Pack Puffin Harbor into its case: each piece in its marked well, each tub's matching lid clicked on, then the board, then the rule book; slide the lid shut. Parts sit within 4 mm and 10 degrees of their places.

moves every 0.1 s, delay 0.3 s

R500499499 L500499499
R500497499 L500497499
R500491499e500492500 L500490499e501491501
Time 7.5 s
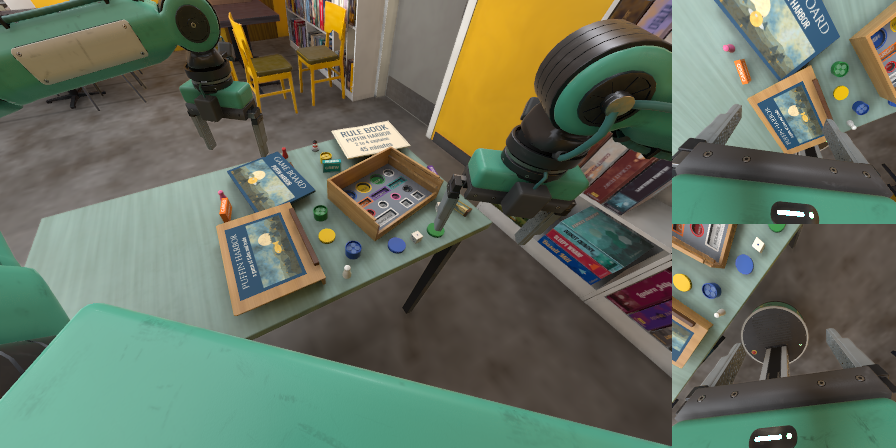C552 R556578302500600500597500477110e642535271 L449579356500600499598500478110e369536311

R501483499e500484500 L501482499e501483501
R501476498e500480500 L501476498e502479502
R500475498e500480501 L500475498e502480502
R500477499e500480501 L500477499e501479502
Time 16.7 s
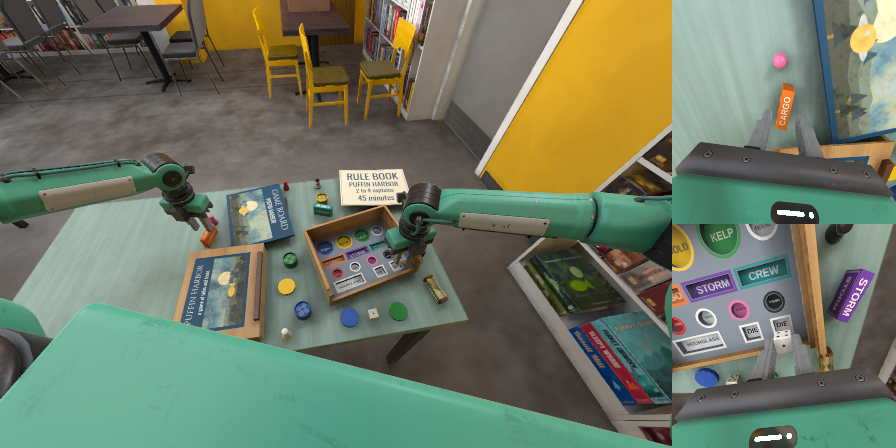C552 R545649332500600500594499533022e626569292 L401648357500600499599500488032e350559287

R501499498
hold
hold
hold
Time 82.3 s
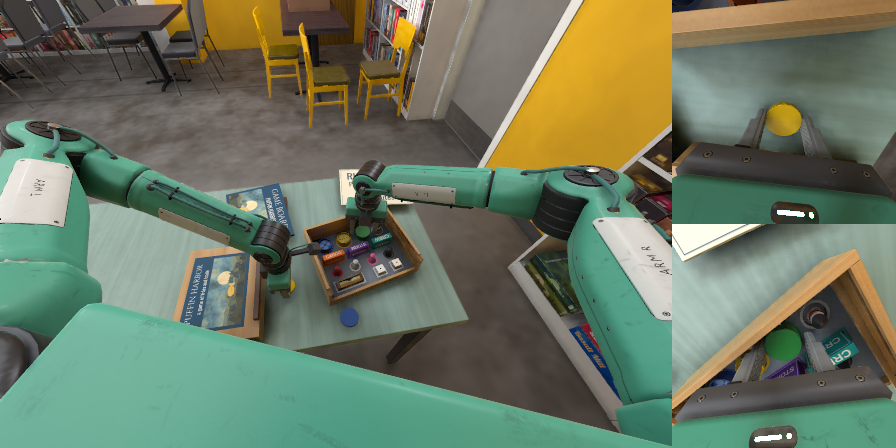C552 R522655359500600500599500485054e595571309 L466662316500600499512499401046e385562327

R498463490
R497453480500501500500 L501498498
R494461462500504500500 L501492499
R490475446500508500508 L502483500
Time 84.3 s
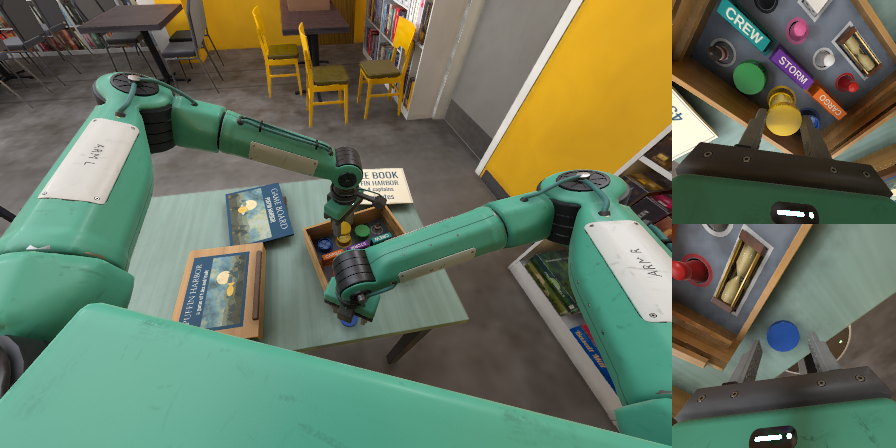C552 R509656296500600500591500459062e596573309 L506644352499600499438499421046e421551342

L500500499
hold
hold
hold
hold
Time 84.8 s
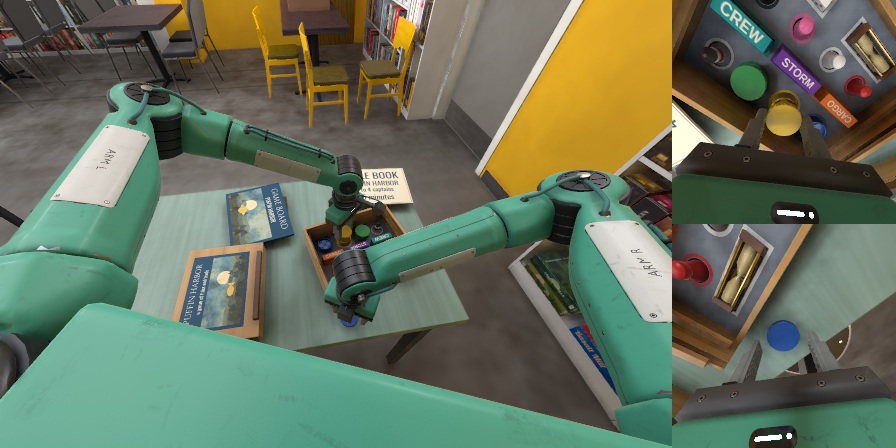C552 R509656296500600500591500460062e596573309 L506648353500600500439499421046e422555342

R499499500 L499499498
hold
R500500499
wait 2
R500503499 L501503499
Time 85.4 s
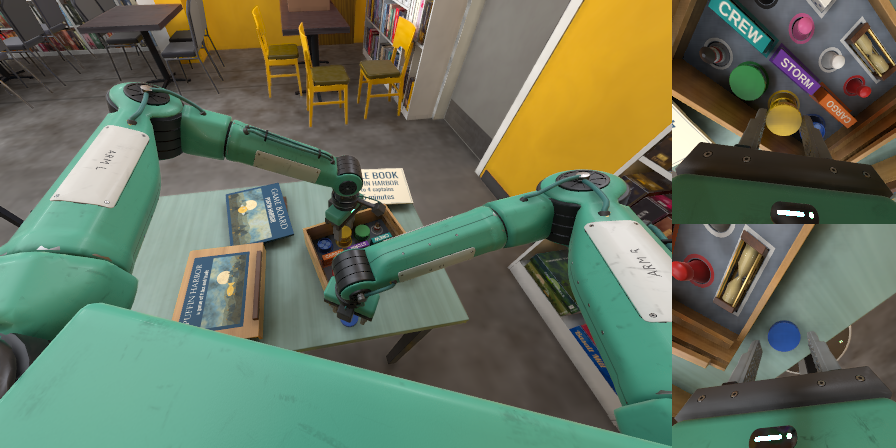C552 R508656296500600500591500460062e595573309 L506648352499600500439499421046e422555342

R500507499 L501507499
R501509499 L501508498
R501508499 L500507498
R500506499 L500506499500501500500e503503501
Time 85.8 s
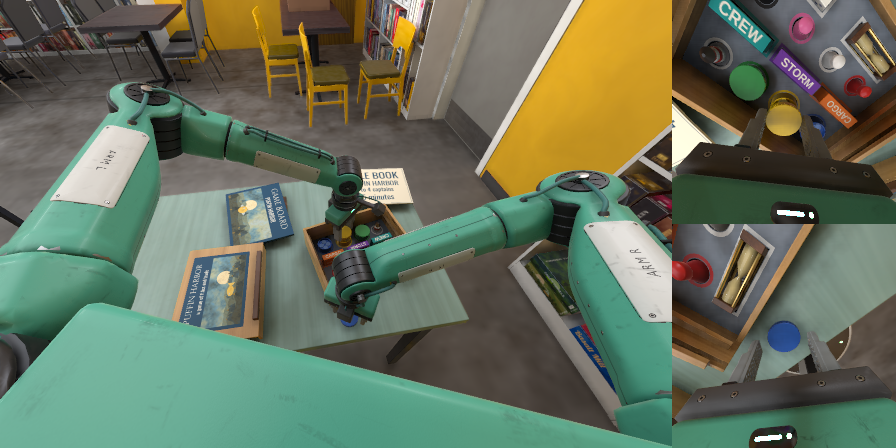C552 R508657296500600500591500460062e595573309 L506649352499600500439499421046e422555342

R500503499500500501479 L500505499e503502501
R500501499 L501504499
L501504499
L500506500
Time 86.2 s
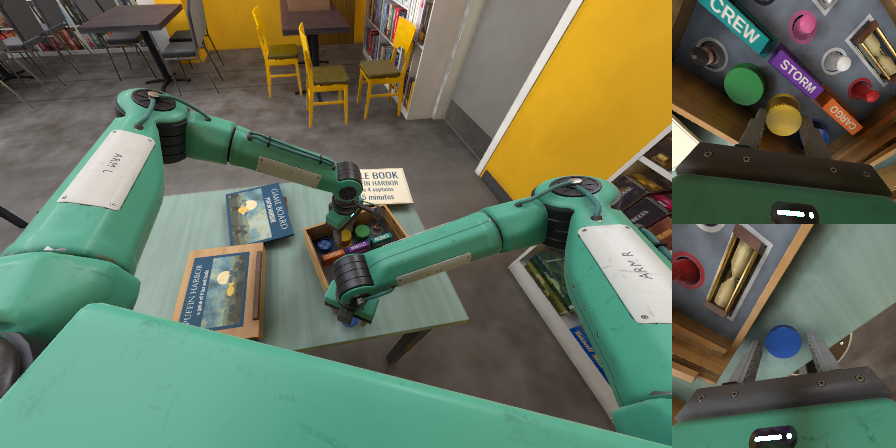C552 R509661296500600500591500460062e595576308 L506653352499600499438499421046e423557343

L500508499
L500507499
hold
hold
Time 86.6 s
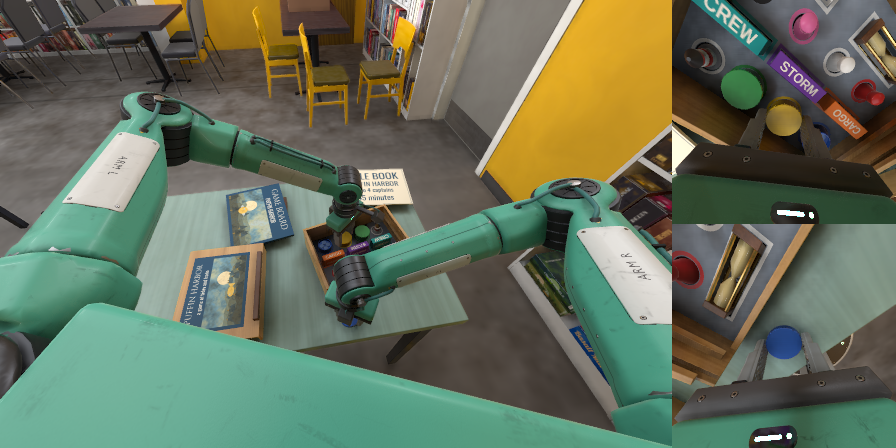C552 R509662296500600500591500460046e595576308 L506655352500600499438499422046e424559343

L500503499500500500510
L500500499500500500508
R500499499 L500497499
L500495498
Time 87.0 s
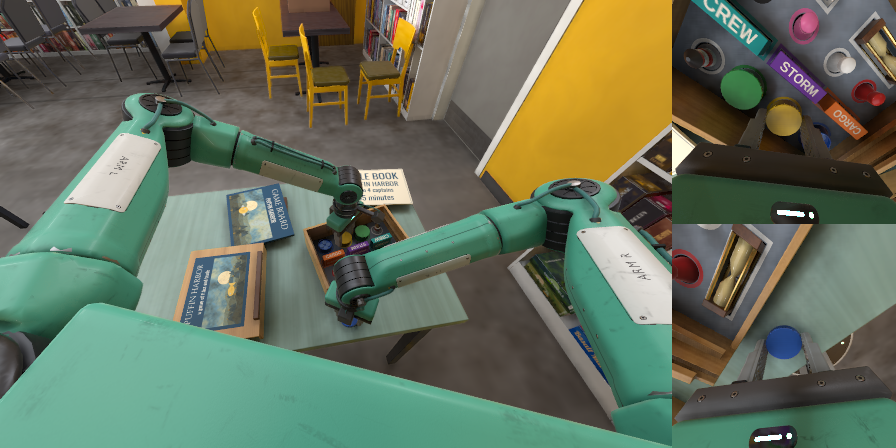C552 R509662296500600500591500460046e596577309 L507655353499600499438499422046e424559343

L500489498
R500498499 L500479499
R500491499 L500462499e494478498
R500481500 L501449500e494471498
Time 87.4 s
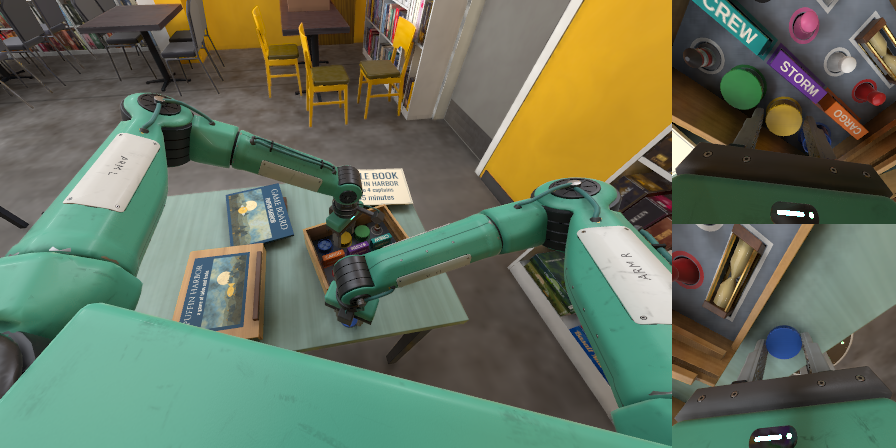C552 R509661296500600500591500460046e595576308 L506655352499600499438499422054e424559343

R499466504 L503446507502499498500e490471496
R497454510 L505452517505497495487
R493454522 L508473535509494489500
R489458536 L511490555513491483500
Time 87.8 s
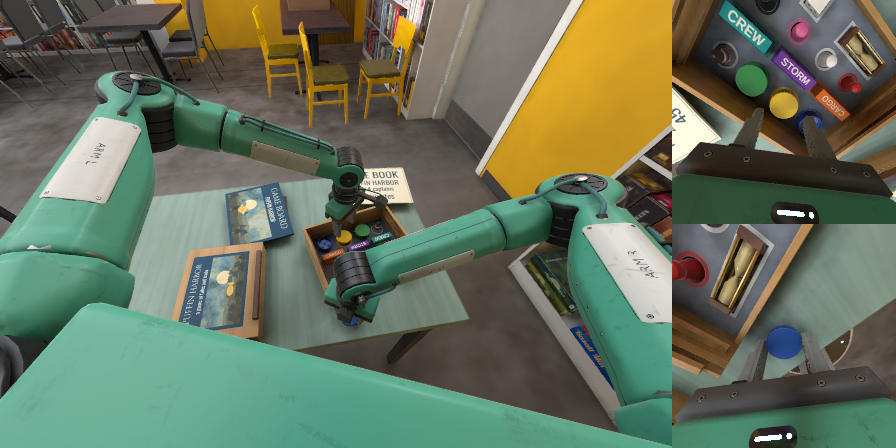C552 R508657296499600500591501460046e596574308 L506640352499600500438499422054e421550342

R484472547 L509498565516491481500e485515498
R482485554 L506496567518493480500e485512497
R482491556 L501491566519494480500
R482494556 L496488565519495481500
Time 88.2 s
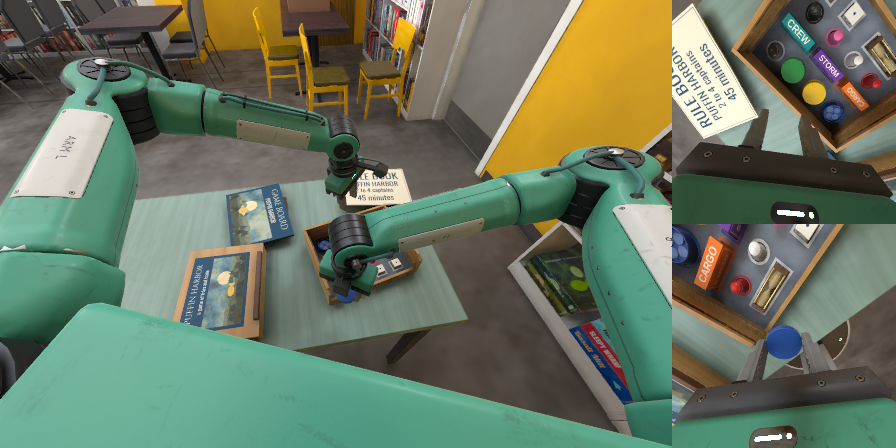C552 R505639306499600500591501460046e596562310 L510627368515598513446519418041e415547341

R482501555 L491483564520498482500
R483510551 L485481561521501482500e481519494
R488523536e483507502 L479479557522503483500e480517492
R494533519e483521502 L475478550522505485500e482516491
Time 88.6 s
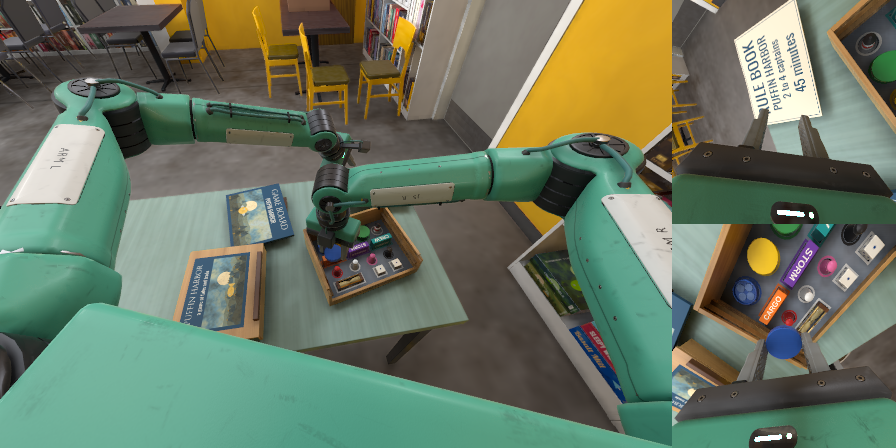C552 R498634331500600499591500459046e587560313 L511624397539583540465553423041e408553338

R498527507e491523500 L475481535519507489500e487507493
R501516501e496513499 L477485523515508492500e496487496
R501510498e497508500 L479488517513507494500e506468502
R501507498e497507500 L471488515515509495500e512459503
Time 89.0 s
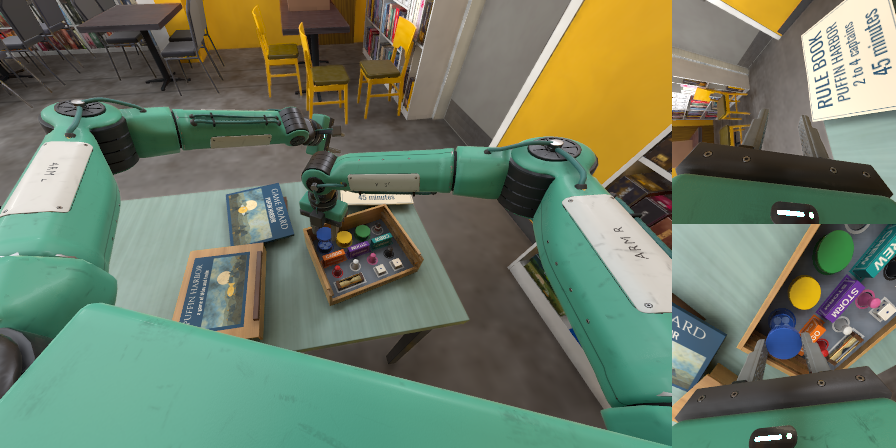C552 R493642347500600499591500460046e578564314 L503615422559555559479581445041e400559335

L459492508516516496500e505474500
L449499497513521498500e491497495
L446510485509523502500e482515493
L446518477505522505500e479521491
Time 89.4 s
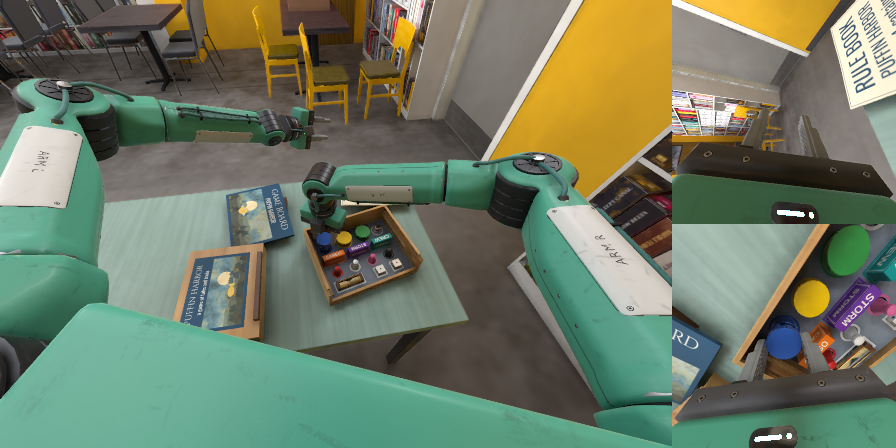C552 R492648348500600500591500460046e576569314 L492610432571535561483593467041e399548334

L448521472501521507500e479524490
L450522469497519507500e480525489
L449524467495517508500e482523490
Re499502500 L449524466493516509500e486520490
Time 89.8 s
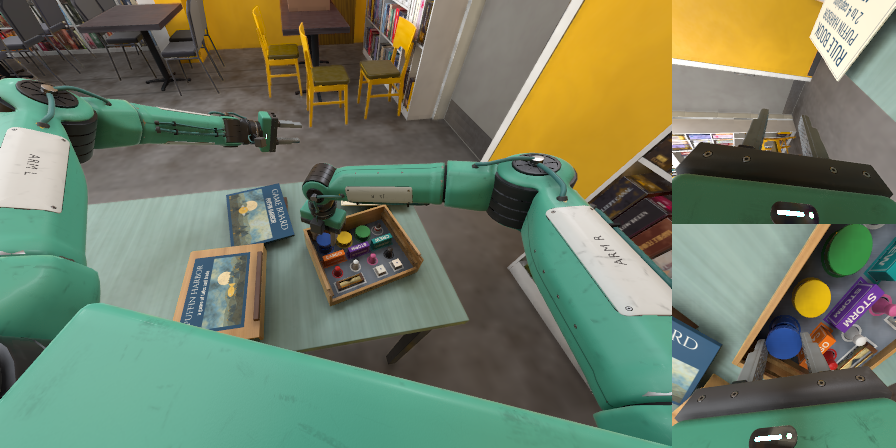C552 R493648347500600500591500460046e577569314 L469613427588528539475596488041e391550330

L450521466491514509500e490515492
L449519465490513509500e492513493
L450517463489512509500e493511494
L449515462488511509500e494509495
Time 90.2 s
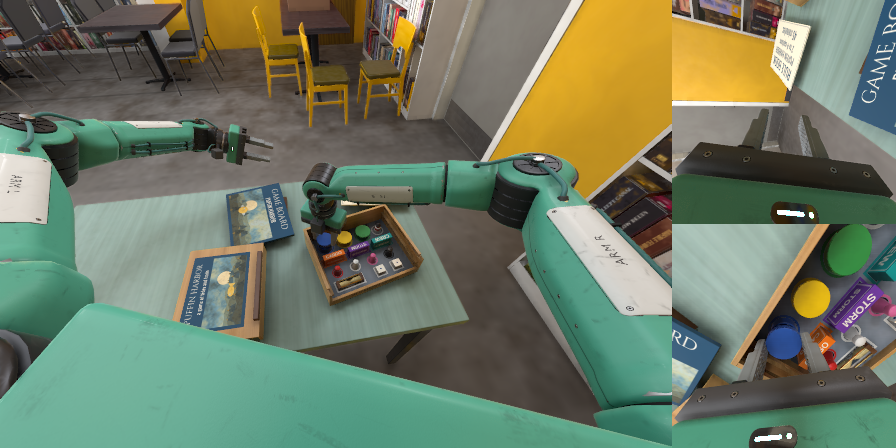C552 R493648348500600500591500460046e577569314 L445624414590541513460591490041e381559324

L449512461486510509500e496506496
L456515466488508508500e498513498
L470523476491506506500
L484527486495504503500
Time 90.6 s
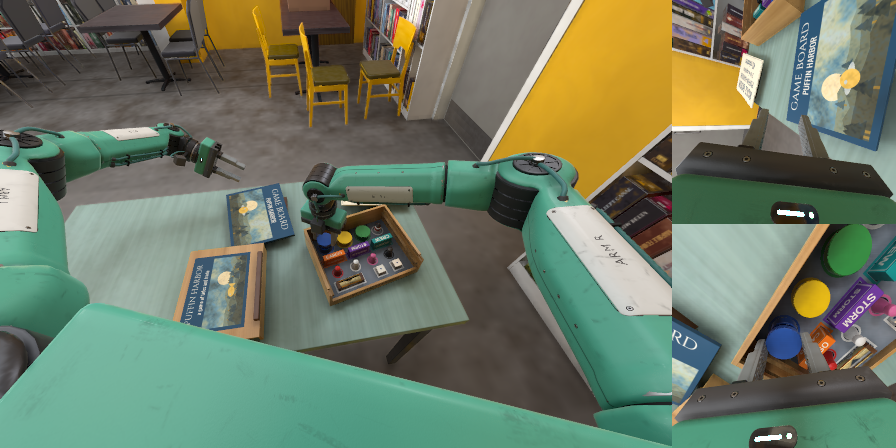C552 R493648348500600500591500460046e577569314 L422633399584553489446582483041e376562320

L496524494
L501516498
L501506498500500500500
hold
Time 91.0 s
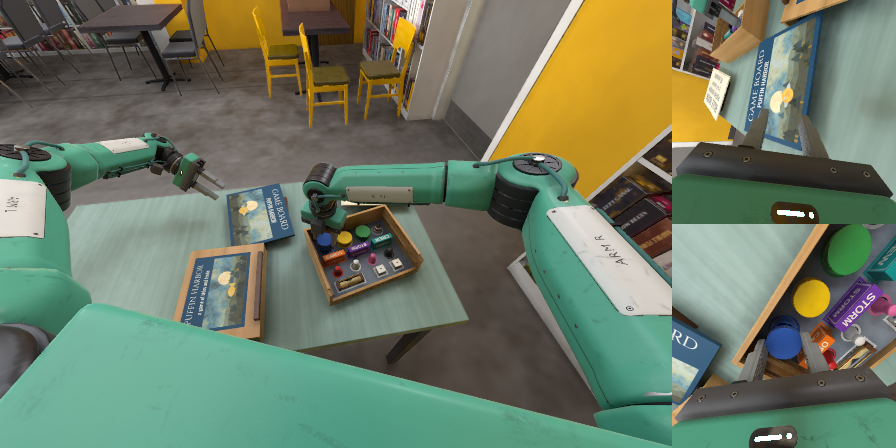C552 R493648348500600500591500460046e577569314 L407642388577558474437574477041e376568320

hold
hold
hold
L502498499
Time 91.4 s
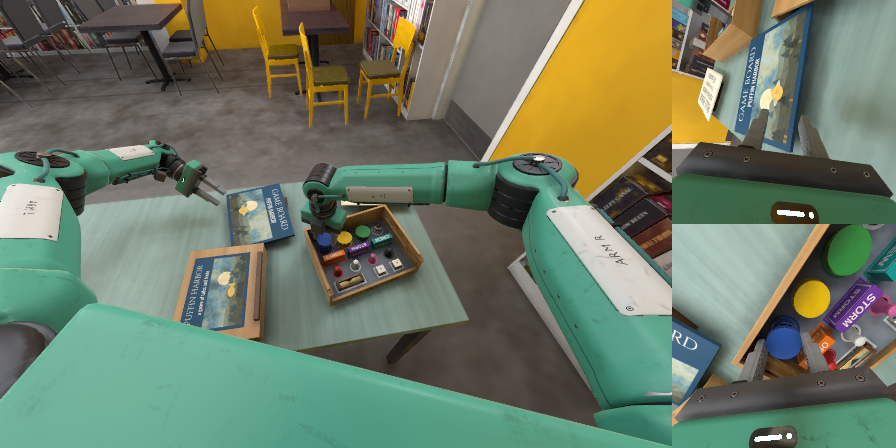C552 R493648348500600500591500459046e577569314 L406647388577557473437574477041e378571320

L503498499
hold
hold
L501498498
hold
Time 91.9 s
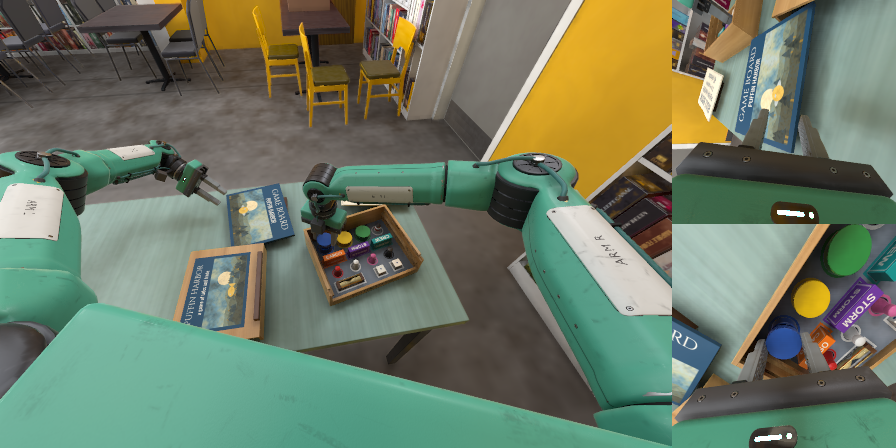C552 R493648348500600500591500459046e577569314 L407647388577557473437574477041e378571321

R501500499 L501499498
R501503499 L501506498
R501506499 L502514498
R501507499501500499500 L503517498
R501507500 L502515499
R500506499 L501509498
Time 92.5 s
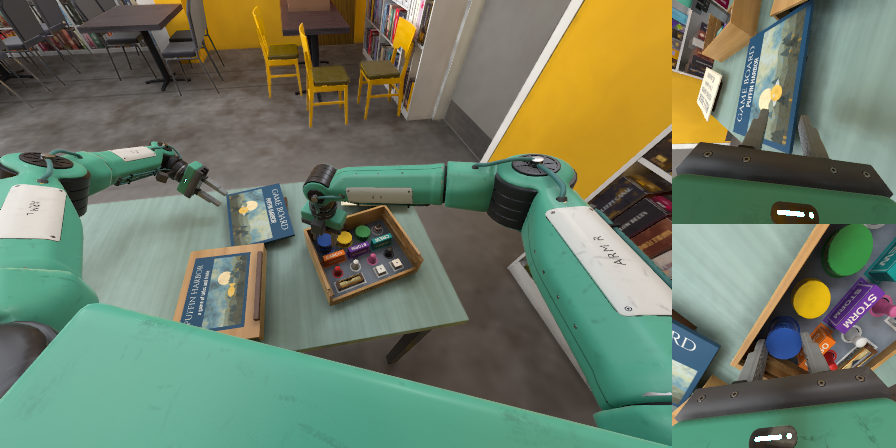C552 R493650348500600500591500459046e577569314 L407649388577558473437574477041e378572321

R500504499 L502502498
R501503498 L507498500
R501505498 L512498502
R501508499 L515499504
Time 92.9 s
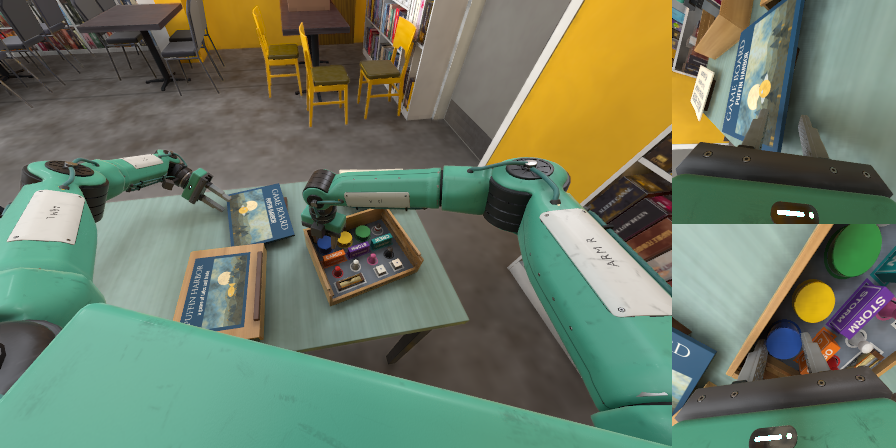C552 R493653348501600501591500460046e576571314 L407655388577557473437574477041e381577322

R501508499 L515500504
R501507499 L509499501
hold
hold
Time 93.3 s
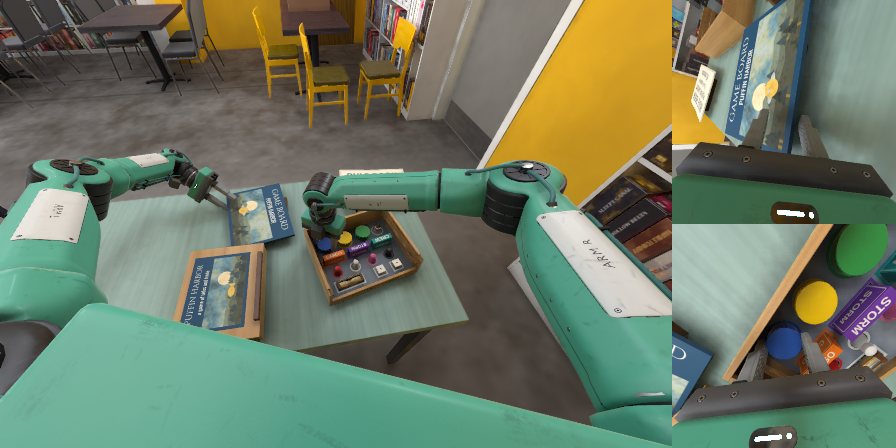C552 R493655348500600501591500460046e575572314 L412655390577557473437574477041e383577323

L501499499500500500460
L501499499
hold
hold
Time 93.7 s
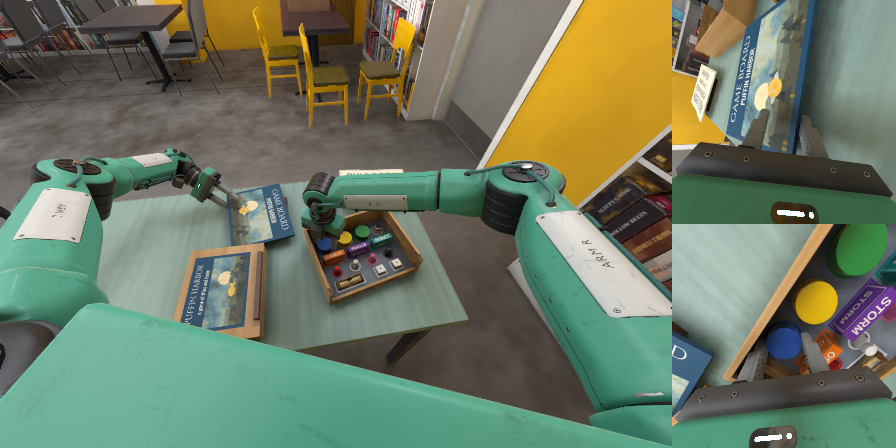C552 R493655348501600501591500460046e575572314 L413655390577558473437574477041e384578324

hold
hold
R501503499500500500510 L501497499500500500500
R501500499500500500504 L501493499501500498500
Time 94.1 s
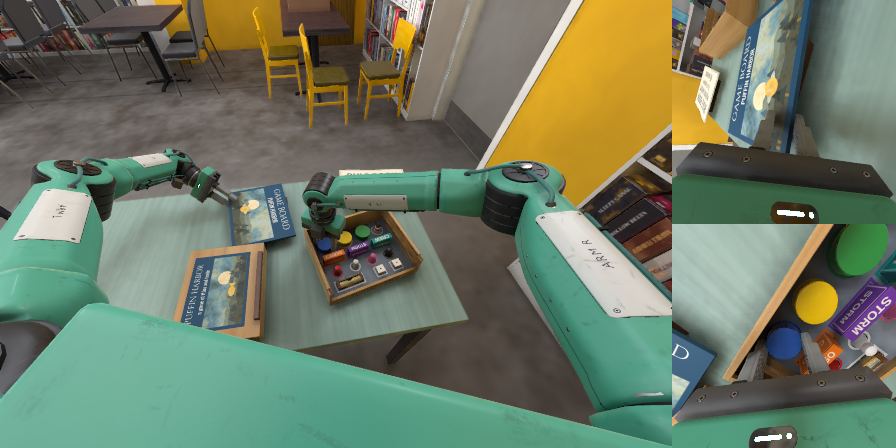C552 R493655348501600501591500460046e575572315 L414655390579556474439576478025e384578324

L502488499501500496500
R501496499 L502483498502499494500
R501489499 L503478498502499491500
R501481499 L502473499503499488500
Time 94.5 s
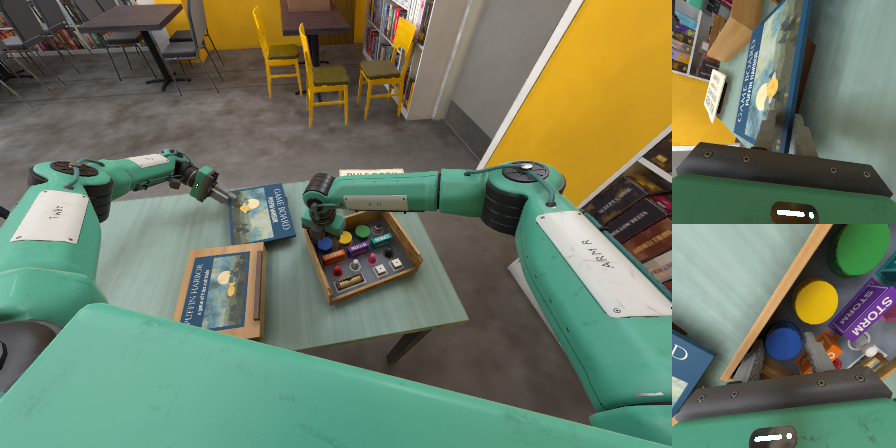C552 R493655348501600501591500460050e575572314 L414653390582552475443580481021e383578323

R501472498 L502471499504500487500
R503465496 L501471499504500487500e501500501
R514463485 L501471499503500487500
R527466473 L502469499504500486500
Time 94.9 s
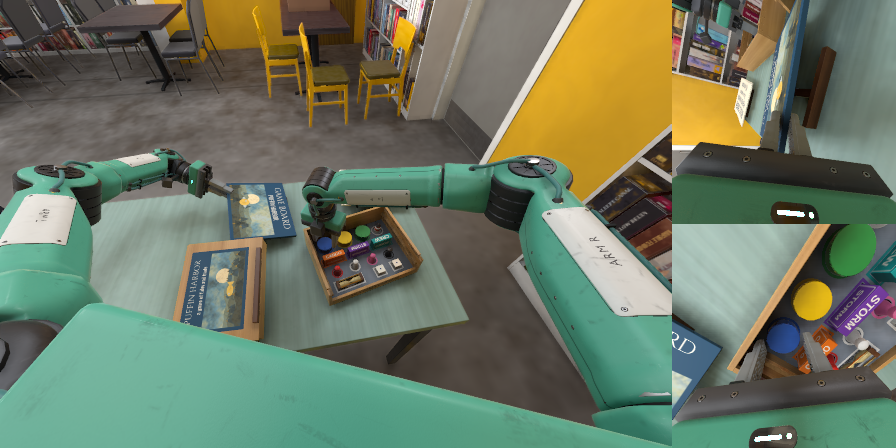C552 R493649348501600501591500460050e576570314 L415643390590538478459590486011e380578321

R539476463 L502472497504499487500
R543486458 L502478497503499489500
R544491456 L502485498502500492500
R545493456 L501491499501500495500
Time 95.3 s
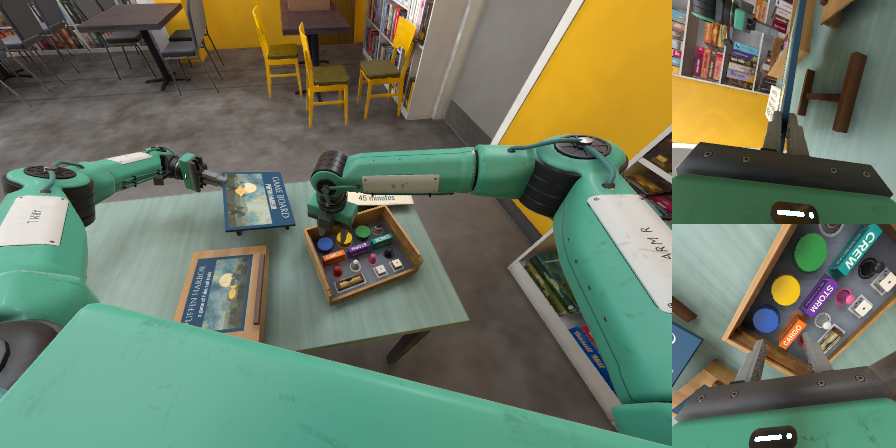C552 R501635340500600501591500460050e586561313 L415631390596520480479597492008e378577319

R545494456 L501494499500500497500
R545494455
R545494455
R545495455
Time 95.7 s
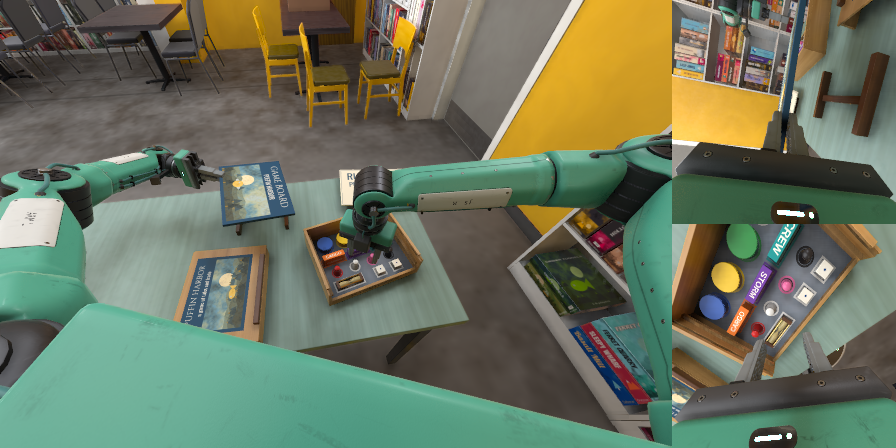C552 R520631321500600502591500460050e607556305 L415626391598511481488599495008e376578318

R543501458e541496466
R538508462
R524513474 L501498498
R512515487
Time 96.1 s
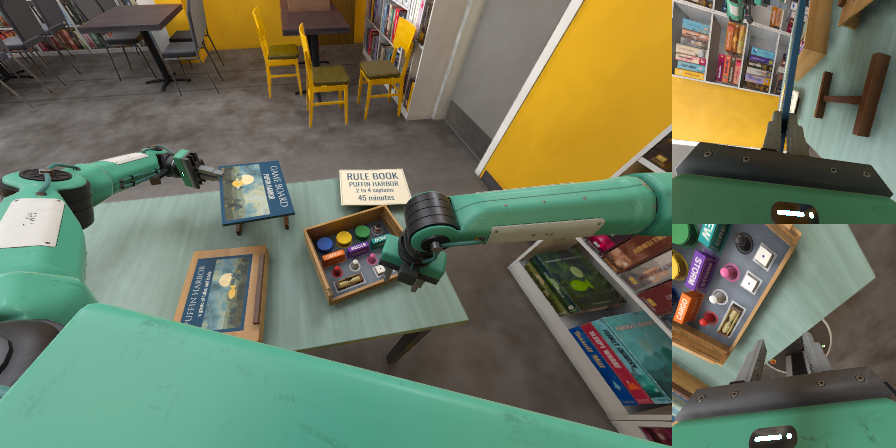C552 R539629302500600502591501460050e627554292 L415626391598511481488599495008e376578318

R504511496 L501499499499500498500
L501498499
L501497498
hold
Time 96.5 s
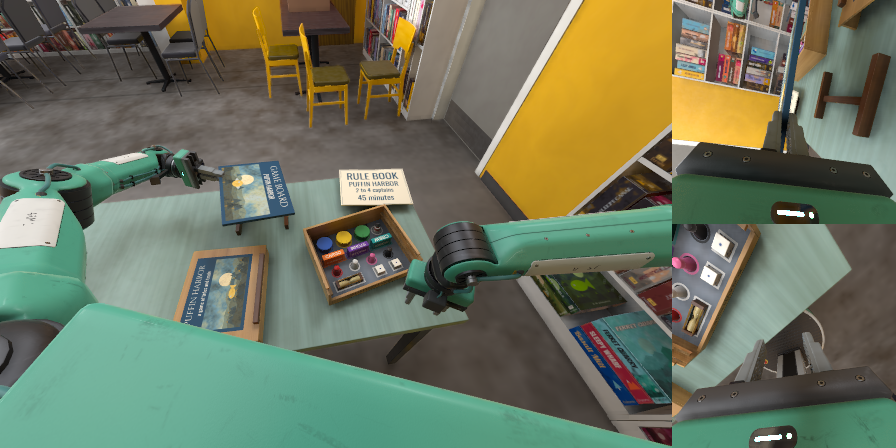C552 R547634294500600501591500460050e637556283 L415626391598511481488599495008e376578319

hold
L501497498500500499500
B498497503
B493489510
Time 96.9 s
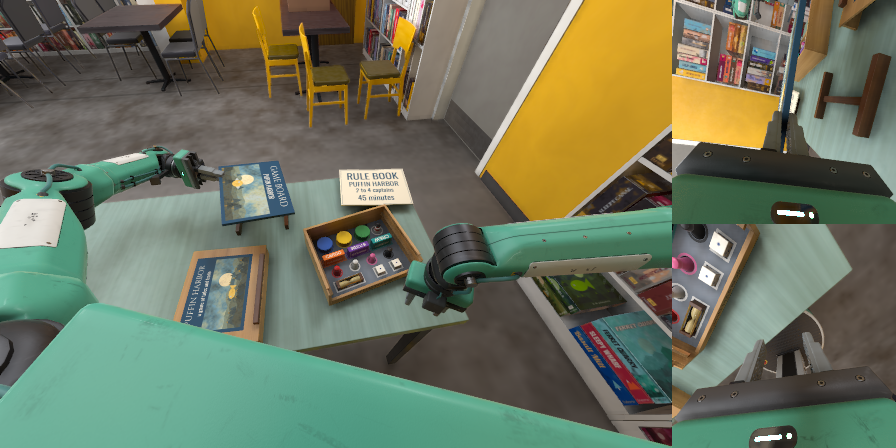C552 R547634293501600501591500460050e637557283 L415626391598510481489599494008e377579319

L502497497 B485478521
B477467532
B472459540
B469453545
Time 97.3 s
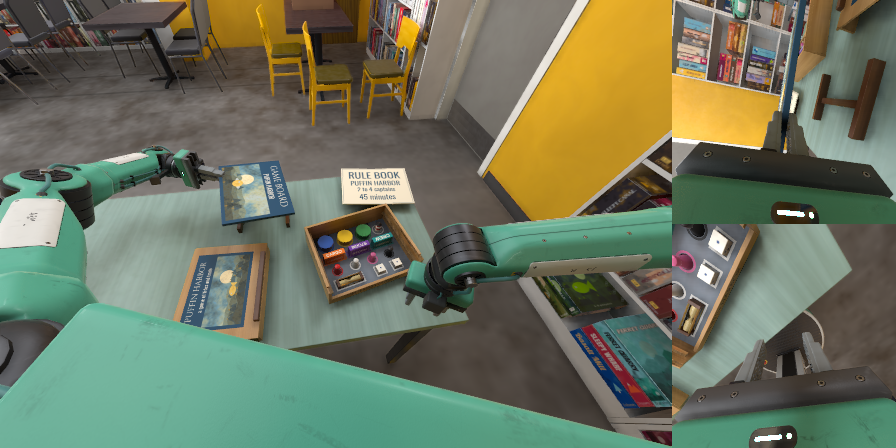C552 R548634293501600500591499460050e637557281 L415626390598510481489599494008e377578319

B467450548
B468451547
B470454544
B474461538
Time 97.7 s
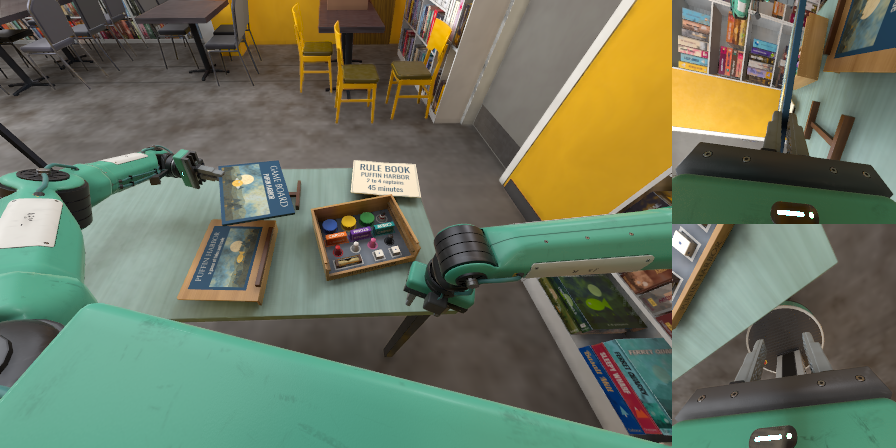C552 R548634293501600501591500460050e636557282 L415625391598510481488599495008e376578323

B479469530
B486480520
B494491509
hold
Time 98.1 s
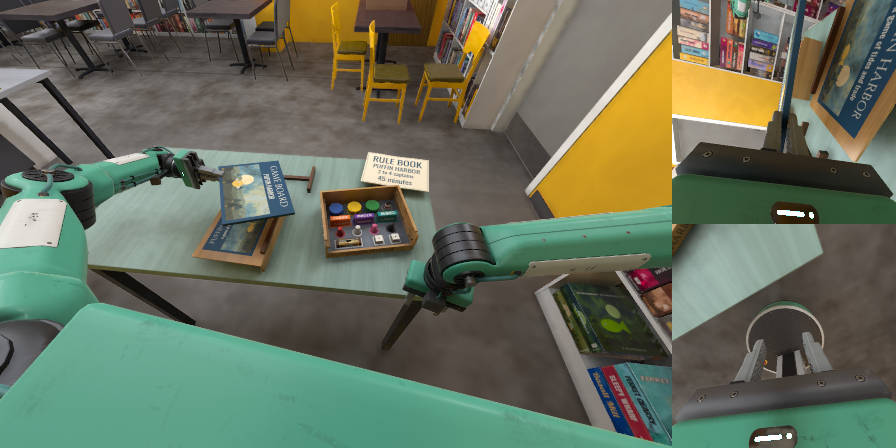C552 R547634294500600501591500460050e635557283 L414625391598511481488599495008e376579322

hold
hold
hold
hold
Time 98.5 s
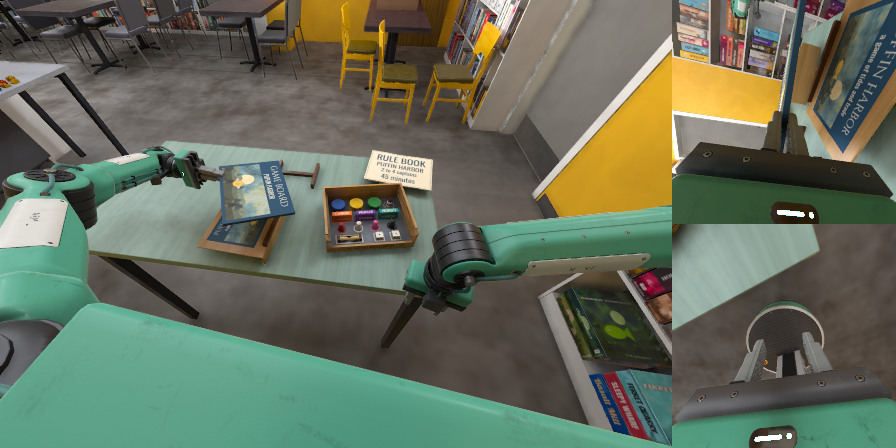C552 R547635294501600501591500460050e637557283 L415626391598510481488599495008e377579319

hold
hold
hold
hold
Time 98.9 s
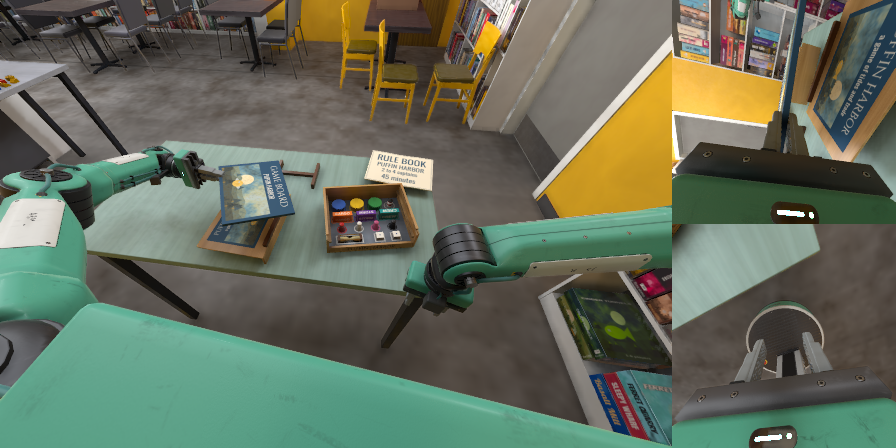C552 R547634294501600501591500460050e637557283 L415625391598510481488599495008e376578319

L502492498
L503486497
L509483495500496499500
L517483492500492499500
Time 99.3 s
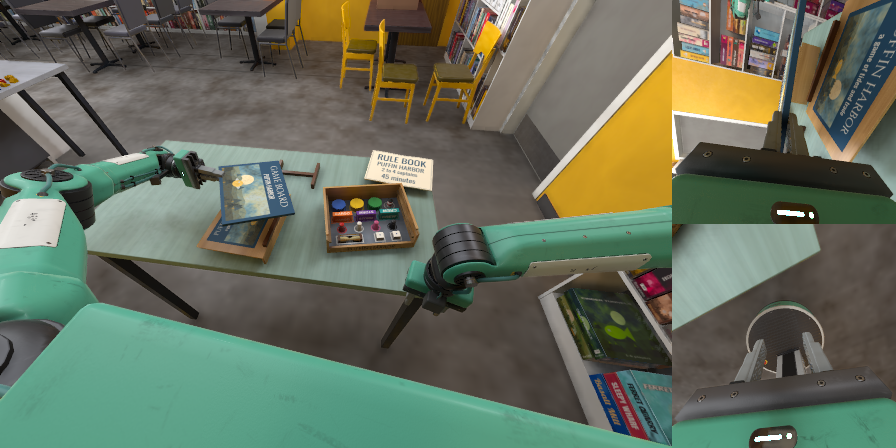C552 R547634293501600501591500460050e637557282 L415625391598510481488599495008e377579318

L529487487500489498500
L539493483500486498500
L544498482500485498500
L545501481500485498500e483494477
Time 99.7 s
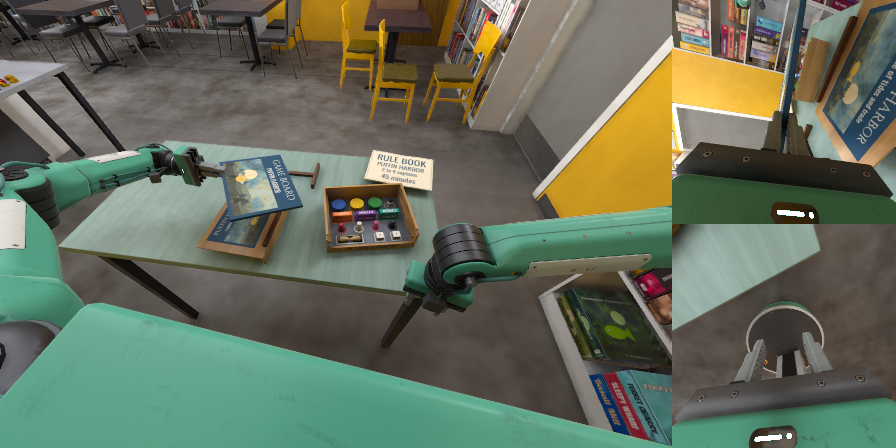C552 R547634293501600501591500460050e637557282 L420620389599511489489599494008e369573312

L546503481501484498500
L546503481501484498500
L546503481501484498500
L545503481501484498500
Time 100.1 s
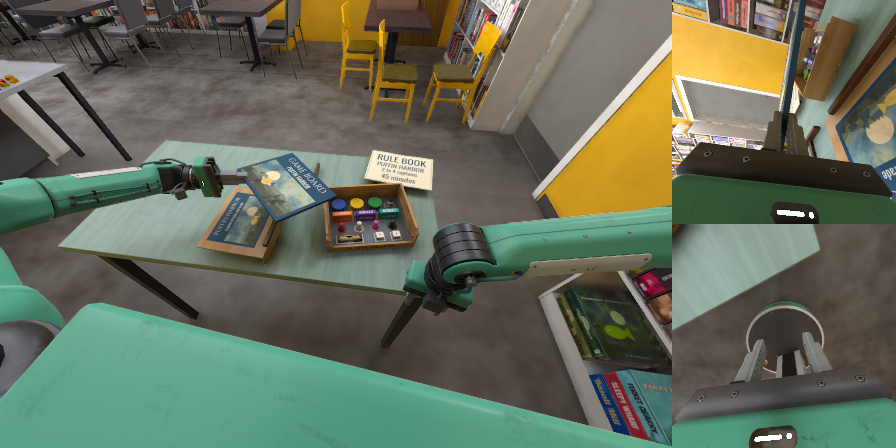C552 R547634294501600501591500460050e637556283 L439620382598510514491599492008e357568299

L541504482500485498500
L537504483500487498500
L533503485501489498500
L527502487501491499500e505527497
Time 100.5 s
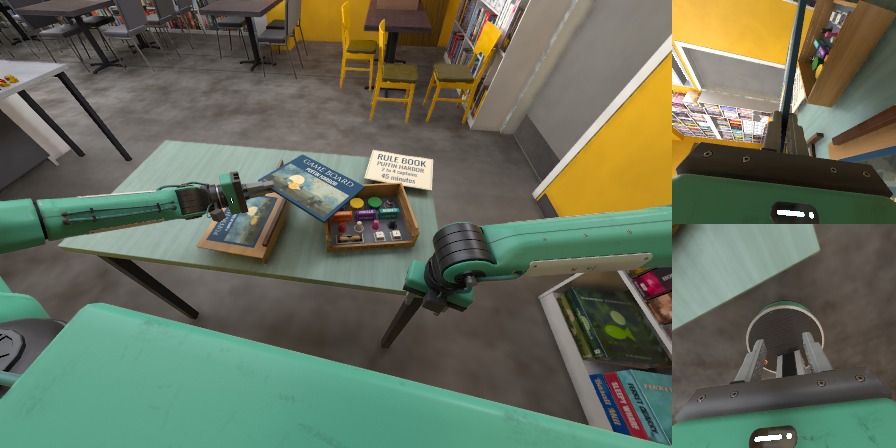C552 R547634294501600501591500460050e637556283 L458622374591509540494599492008e353571293

L522501488501492499500e506526497
L521501489501492498500
L523501489501492498500
L527500488501491498500e514516514
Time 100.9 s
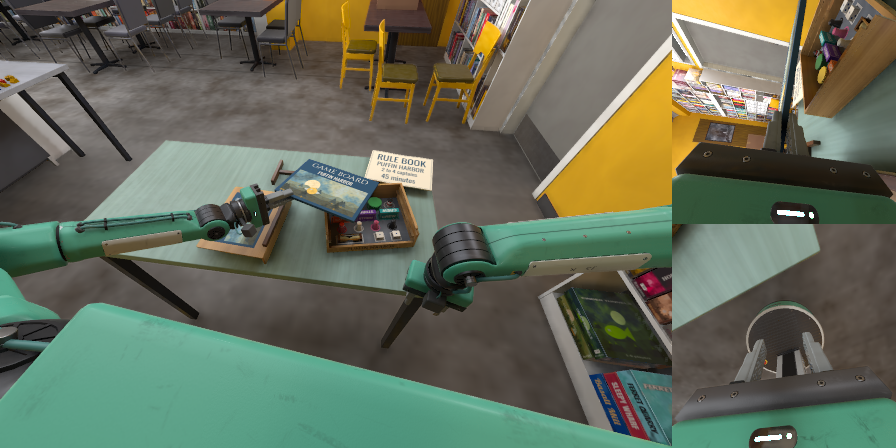C552 R547634294501600501591500460050e636557283 L471624369583509555495599491008e354582290

L531500486501490499500
L534501485501488500500
L538503482501487499500
L541504480502486499500e542536528
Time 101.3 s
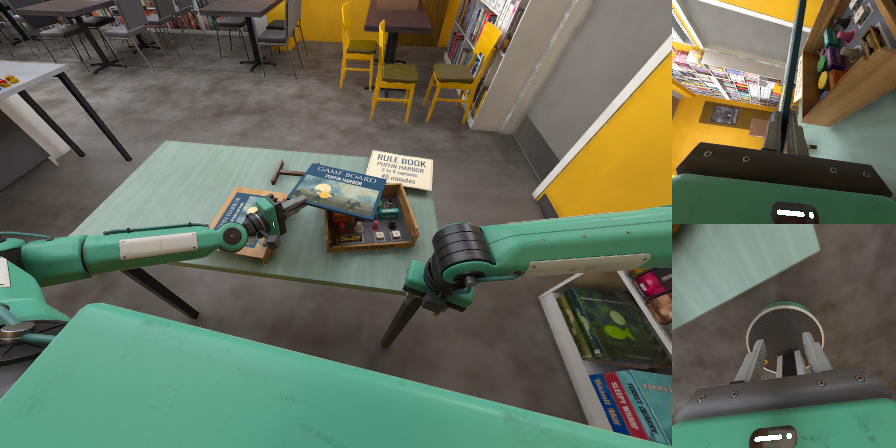C552 R547634294501600501591500460050e637557283 L481625365574508567498600491008e358591292

L541507480502485499500e552532534
L538509482501486498500e554531529
L529512487501489498500e545530515
L518514491502492499500e532523506
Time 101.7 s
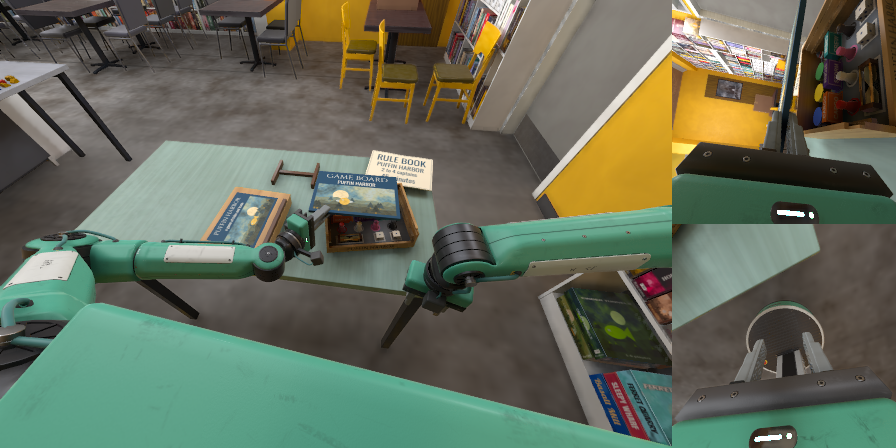C552 R547634294501600501591500460050e636557283 L497628357557508582499600491008e373603303

L508512494
L503510496
L500505499
hold
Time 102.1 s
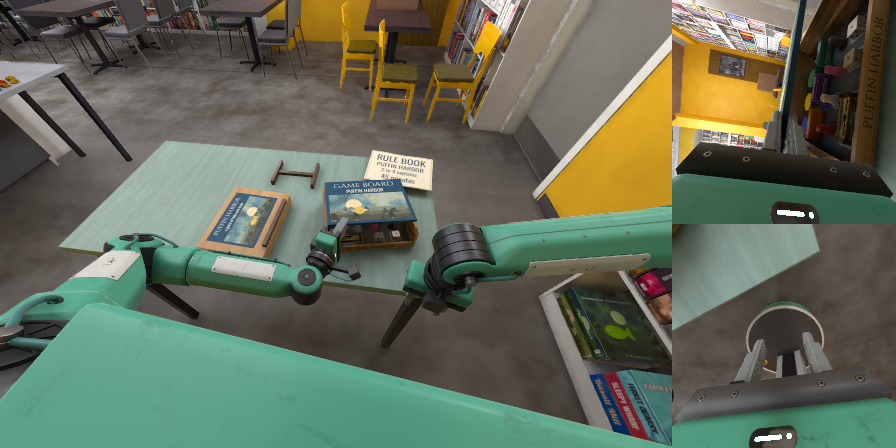C552 R547635294501600501591500460050e636557283 L508634352543507590501600492008e392615311

L500498499502500500500
hold
hold
hold
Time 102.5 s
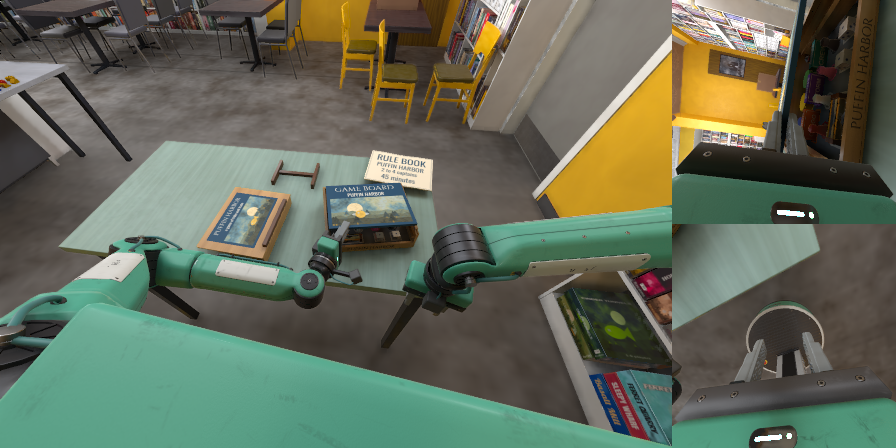C552 R547635294501600501591500460050e636557283 L508637352544507590501600492008e394617311

hold
L499498500
L498498500
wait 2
L501500498502499498500
L502503498
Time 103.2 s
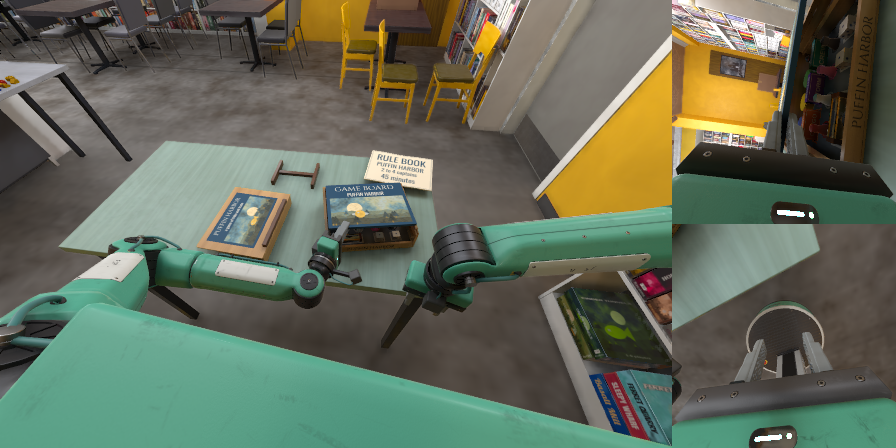C552 R547635294501600501591500460050e636557283 L508637352544507590500600492008e393617311

L501506498502500499500
L500509499
L500514499
L500516499502500500500
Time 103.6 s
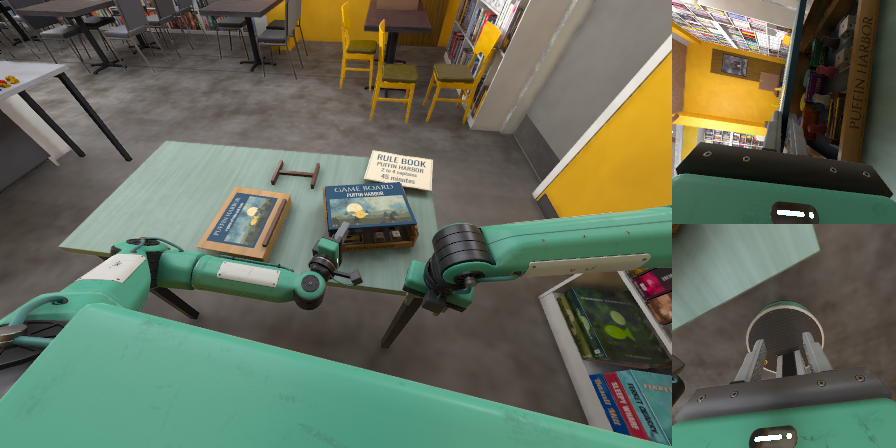C552 R547635294501600501591500460050e636557283 L508638352543506590502600493008e394618310

L500513499
L500509499502500499500
L500504499502500499500
hold
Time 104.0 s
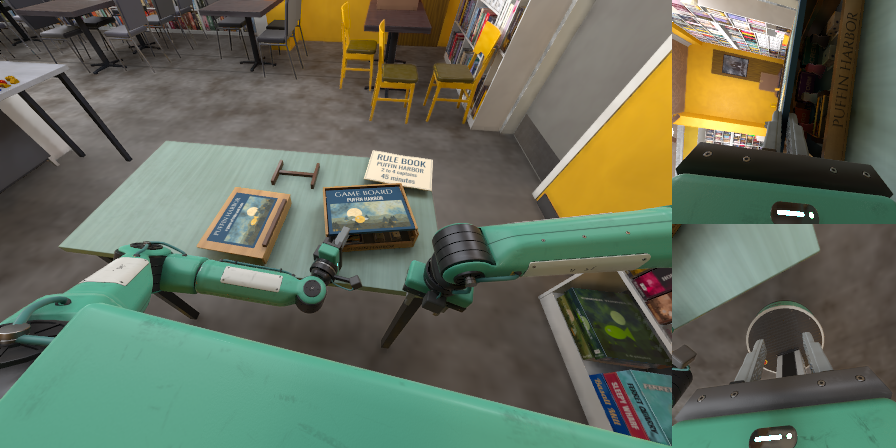C552 R547635294501600501591500460050e636557283 L509644352543505590501600494008e395620309

hold
R500493499 L500498499500500500513
R500487499500500500509 L500498499500500500523
R500485499
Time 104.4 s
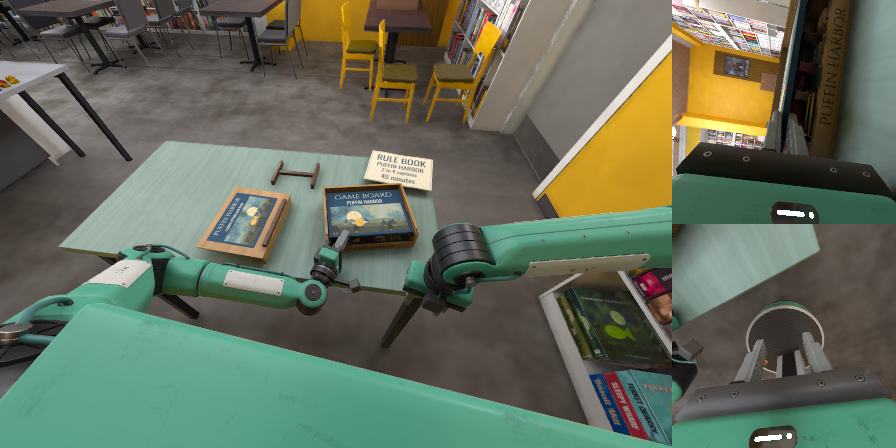C552 R547635294501600501591500460050e636557283 L509647352543504590501600495008e395621308

R500486499 L499500498
L500500495
R499497499 L500500492
L501499488
